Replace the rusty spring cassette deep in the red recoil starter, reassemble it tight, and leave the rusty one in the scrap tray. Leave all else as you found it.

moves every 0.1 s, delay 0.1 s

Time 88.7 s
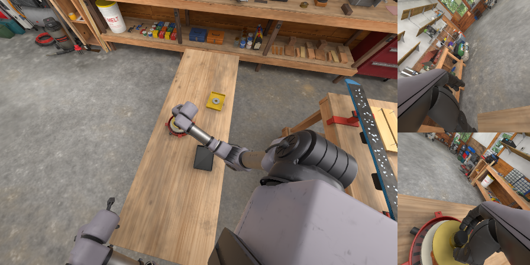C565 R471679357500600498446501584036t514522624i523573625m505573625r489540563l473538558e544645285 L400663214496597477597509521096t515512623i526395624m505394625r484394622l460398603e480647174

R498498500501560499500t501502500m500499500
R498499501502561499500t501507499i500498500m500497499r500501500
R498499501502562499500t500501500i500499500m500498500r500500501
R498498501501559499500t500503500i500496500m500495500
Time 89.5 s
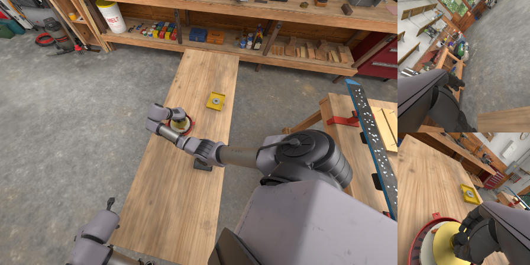C565 R470679357500600500584500555024t515527624i522568625m505565625r489540567l473538559e511631288 L400663214496597477597509521096t515512623i526395624m505394625r484394622l460398603e480647174

R500499500i500496500m500500499
Rt501506499i500499500m500498499r500500499
Rt501510498i500498499m500496498r500500497l500500498
Rt501511498i500497499m500494499
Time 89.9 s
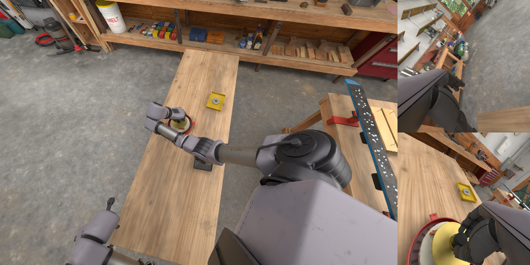C565 R470679357500600500585500553023t515526624i522565625m505564625r489540566l473538559e509629290 L400663214496597477597509521096t515512623i526395624m505394625r484394622l460398603e480647174

Rt501511497i500495498m500494498r500500497l500500497
R499500500r500500497
Rt501511497i499494498m500493497r500500497l500500498
Rr500500497l500500498
Rr500500497l500500498
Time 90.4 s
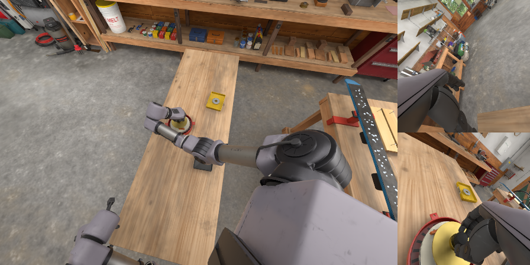C565 R470679357501600500585500553021t515528624i522565625m505563625r489540561l473538556e509629289 L400663214496597477597509521096t515512623i526395624m505394625r484394622l460398603e480647174

hold
R499499501500492500500r500501497l500501498
R499499501500478501500
R500500500500463501500
